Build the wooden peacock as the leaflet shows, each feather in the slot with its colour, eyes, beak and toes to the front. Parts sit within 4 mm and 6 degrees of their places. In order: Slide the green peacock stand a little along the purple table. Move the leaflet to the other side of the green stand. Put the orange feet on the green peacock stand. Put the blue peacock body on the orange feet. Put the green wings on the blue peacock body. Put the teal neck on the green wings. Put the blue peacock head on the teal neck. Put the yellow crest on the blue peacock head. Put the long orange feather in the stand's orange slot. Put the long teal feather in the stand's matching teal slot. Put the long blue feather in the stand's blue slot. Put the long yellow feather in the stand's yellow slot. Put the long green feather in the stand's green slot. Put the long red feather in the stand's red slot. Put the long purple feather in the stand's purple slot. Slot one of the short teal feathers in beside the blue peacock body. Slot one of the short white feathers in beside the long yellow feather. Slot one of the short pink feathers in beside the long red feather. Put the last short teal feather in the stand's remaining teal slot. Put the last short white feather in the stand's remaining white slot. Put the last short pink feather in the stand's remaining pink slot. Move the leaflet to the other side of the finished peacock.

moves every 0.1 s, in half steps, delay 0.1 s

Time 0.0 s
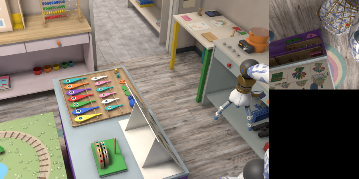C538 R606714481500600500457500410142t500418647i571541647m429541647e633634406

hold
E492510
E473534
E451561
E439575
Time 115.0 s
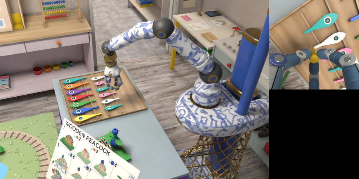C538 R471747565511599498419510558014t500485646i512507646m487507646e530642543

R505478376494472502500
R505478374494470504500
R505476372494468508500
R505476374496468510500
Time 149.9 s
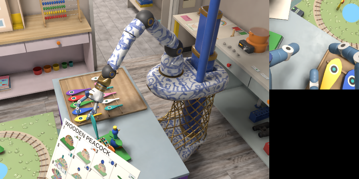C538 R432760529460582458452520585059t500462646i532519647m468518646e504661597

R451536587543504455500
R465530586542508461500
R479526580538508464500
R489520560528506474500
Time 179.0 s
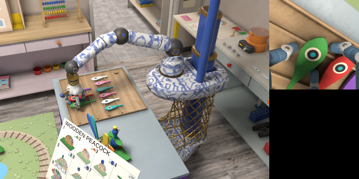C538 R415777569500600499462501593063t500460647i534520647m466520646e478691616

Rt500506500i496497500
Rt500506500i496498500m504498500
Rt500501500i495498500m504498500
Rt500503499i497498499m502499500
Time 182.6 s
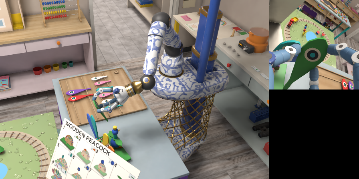C538 R459721499409531471467491594050t500466647i528517646m472516646e530655582

R517500410482462540500
R501514430482466534500
R491524452484474526500
R488526476490486514500
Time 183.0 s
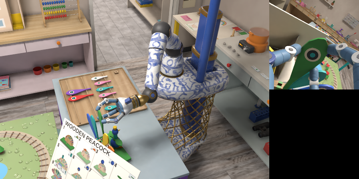C538 R461722482415504448448493585050t500466647i528517646m472516646e528664573

R492522492
R494514500
R496508502
R498504502500498500500
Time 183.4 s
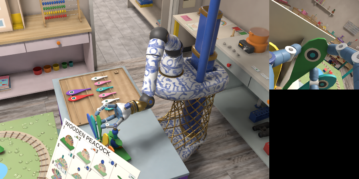C538 R460725481416501446446493584050t500466647i528517646m472516646e527668571

hold
hold
hold
R498504502
R496508502
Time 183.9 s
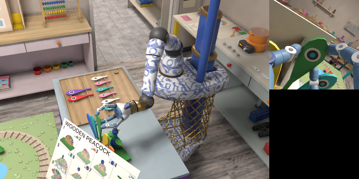C538 R460725481416501445445493583050t500466647i528517646m472516646e526668571

R496510502
R498510500
R500510500
R502510500
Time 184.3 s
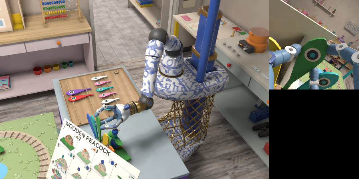C538 R459728481416501445445493584050t500466647i528517646m472516646e526669570

R500508500
R500508500
hold
hold
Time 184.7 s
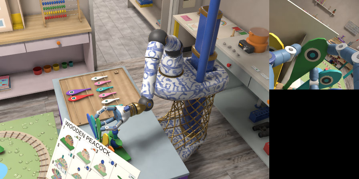C538 R459729481416501445445493584050t500466647i528517646m472516646e525670570

hold
R500508500
R500516500
R500520500
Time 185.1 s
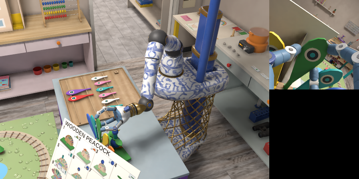C538 R460731481416501445445493584050t500466647i528517646m472516646e525671569

R500516502
R500516502
R500514500
R498508500
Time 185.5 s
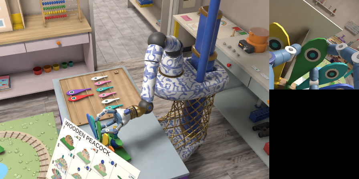C538 R460735481416501445445493584050t500466647i528517646m472516646e525673568

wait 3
Rt500504499i498497500m501498500
R500500500t500501500i499500500m500501500
Rt500499500i501501500m499501500
Rt500499500i502501500m498501500
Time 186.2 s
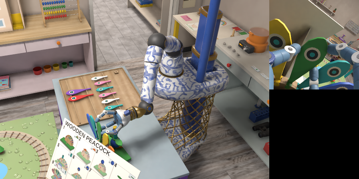C538 R460735481416501445446493584051t500465647i529517646m472516646e525674568

Rt500498500i502501500m497501500
Rt500497500i502501500m496502500
hold
Rt500497500m495503501
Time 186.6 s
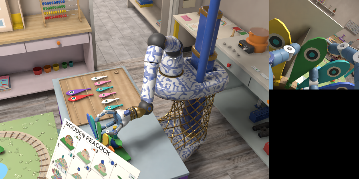C538 R460735481416501446446493584054t500464647i531519646m471515645e525674568

Rt500497500
Rm495504501
R502500502t500496500m494504501
R506500504
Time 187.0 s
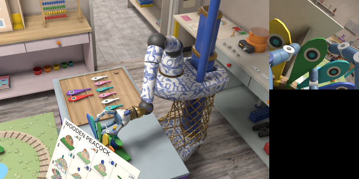C538 R460735481416501445446493584056t500463647i532519646m470516645e525673568

R508500516500498494500t500496500m495505501
R512502536502496486500
R503504560506492472500t500499501m498503501
R491508584509488458500t500501500m501500500
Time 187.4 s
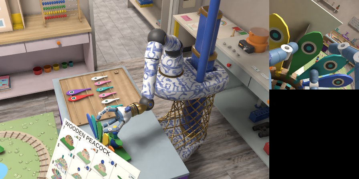C538 R462736488419512443442498581062t500460647i532519646m466520646e524666574

R473514604513486448500t500502500m502499500
R455522611517486444500t500502499i501500500
R441530613521488444500
R433534611525492444500t500501500
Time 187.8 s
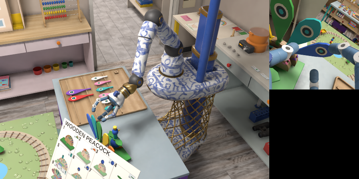C538 R453742511436547439436513576060t500462646i532519646m467519646e518651597

R427536609529496448500
R425536609533500450500
R425536605535504452500
R427538603535506456500
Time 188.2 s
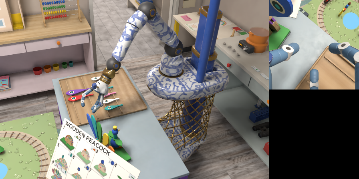C538 R438751535460579453442518579059t500462647i532519646m467519646e510651607

R431540605534508460500
R433540607536512462500
R435540605534514466500e438564487
R435542605532514470500
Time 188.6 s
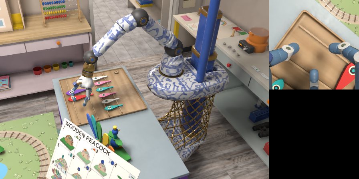C538 R423760558483596478453512587059t500462647i532519646m467519646e499662605

R439542603528512476500
R445538593524510480500
R455530575518510484500
R469522554512506490500
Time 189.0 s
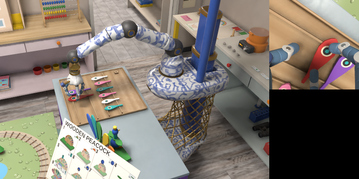C538 R411768579498600496462503592059t500462647i532519646m467519646e486679606

R484512530506504496500
hold
R498500500500500500500
hold
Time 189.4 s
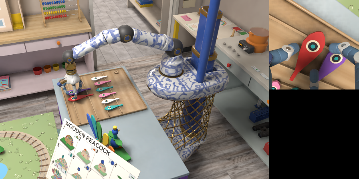C538 R409770583500600498463501593059t500462647i532519646m467519646e484683606

hold
R500506500t500498500i502501500m498501500
R500514500
R500524500m499501500
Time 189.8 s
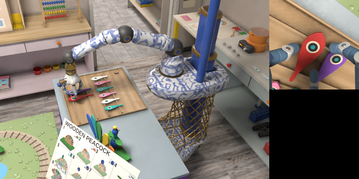C538 R409771583500600498463501593062t500461647i534519646m466519646e483684606

R500532498
R500526498
R500516500
hold
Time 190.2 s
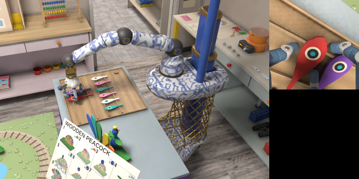C538 R409777583500600498463501593063t500460647i534520646m466520646e482686606

hold
hold
Rt500505500i496498500m504498500
hold
Rt500505500i496498500m504497500
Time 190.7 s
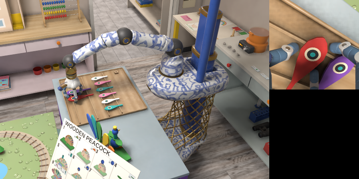C538 R409777583500600498463501593057t500464647i532518646m469519646e482686606

Rt500505500i496498500m504497500
Rt500505500i496498500
R500500500t500502500i499499500m501499500
Rt500505498i495496498m505497498
Rt500506498i493495498m507496498
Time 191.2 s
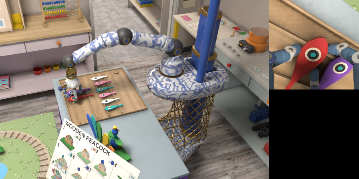C538 R409777583500600498463501593053t500466647i530518647m470517647e482686606

R500498500t500507498i493494498m507495498
R500492500
R500484500m504496499
R500478500i495494498
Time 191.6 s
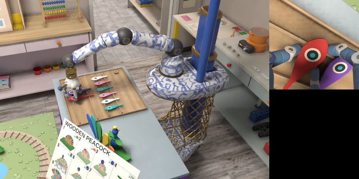C538 R409776583500600498463501593049t500466647i528518646m474517646e483686606

R500474500
R500470500
R500472500
R500476500i496493498m503495499
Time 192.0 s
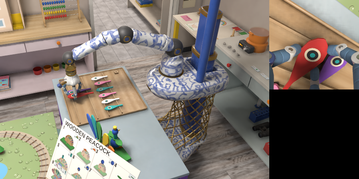C538 R409770583500600498463501593049t500466647i527517646m473517646e484683606

R500484502
hold
R500498500
hold
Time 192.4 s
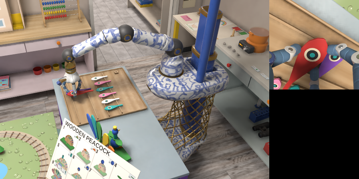C538 R409768583500600498463501593049t500466647i528517646m473516646e484682606

hold
R510496492498498502500
R522490478496498504500
R542478461490496506500
R559470443484492508500t500508498i497493499m502495499
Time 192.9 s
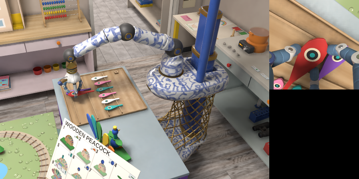C538 R412766579498600496462503592049t500466647i528517646m473516646e488675606

R573462427478490510500
R581458417476490512500
R585454411474490514500
R583456409472490514500
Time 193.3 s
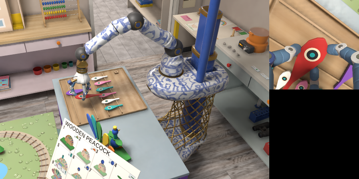C538 R429758562490597479454514588049t500466647i528517647m473516646e502658607

R581458407472492514500
R579460405472492514500
R581462405470492514500
R579466405470492516500
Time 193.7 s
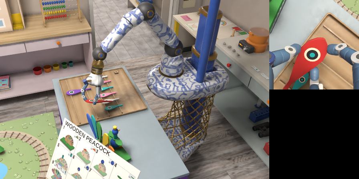C538 R446748541481589458447526581049t500466647i528517647m473516646e514648610

R579468405474490522500
R581472403478484528500
R581476401480480536500
R579478399483478542500
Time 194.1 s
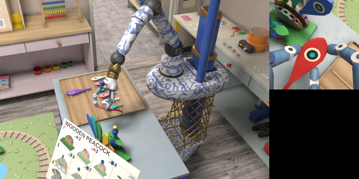C538 R464741520470575441434529570049t500466647i528517647m473516646e520645609

R581484399487478546500i496494498m501495499
R581490401489482550500e537510432
R577494401493486554500
R573498401497490558500
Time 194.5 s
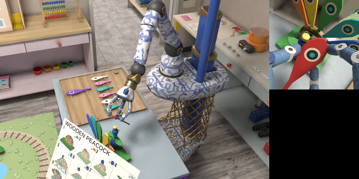C538 R481738498456556430418507557049t500466647i528517646m473516646e528647595

R567506397501494562500
R563512393507498568500
R553518393511502572500
R541524394515506574500
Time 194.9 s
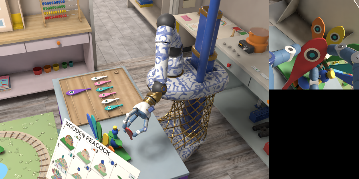C538 R495739475438533429422466553049t500466647i528517646m473515646e540661572

R521526402517510570500
R503528412519512562500
R485526424523512552500
R471524434527510542500
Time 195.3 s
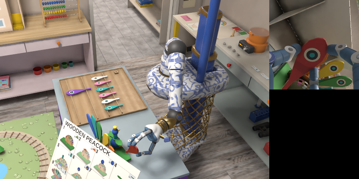C538 R498744455422509438453427549049t500466647i528517646m473515646e550688554

R461522444528508532500
R455518451526508526500
R456516465522506518500
R464514480516504512500
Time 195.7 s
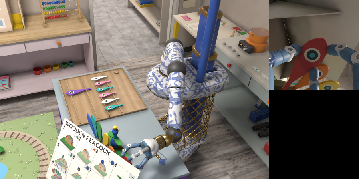C538 R490748444416502445475410535049t500466647i528517646m473515646e548709549

R472510494508502506500
R482508502
R490504506500498502500
R494502506
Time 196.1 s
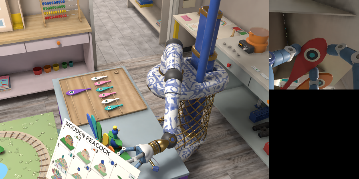C538 R485751443416502447479407531049t500466647i528517646m473515646e546713549

hold
hold
hold
R498502504
R494504508
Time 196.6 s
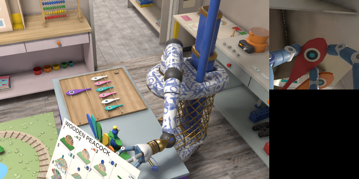C538 R484751443416501446479407530049t500466647i528517646m473515646e546712549

R494504510
R494504508
R494502508
R494504508
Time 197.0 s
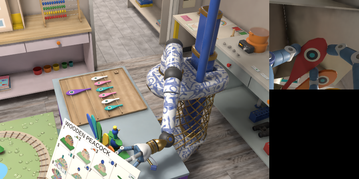C538 R483752445416501446479407530049t500466647i528517646m473515646e546711549

R496502508
R496502506
R498502504
hold
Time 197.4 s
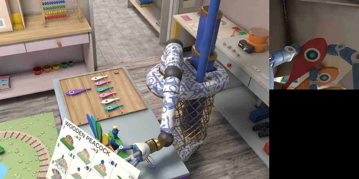C538 R482753447416501446479407530049t500466647i528517646m472515646e545710549

hold
hold
R496504506
R492508514
R490508516
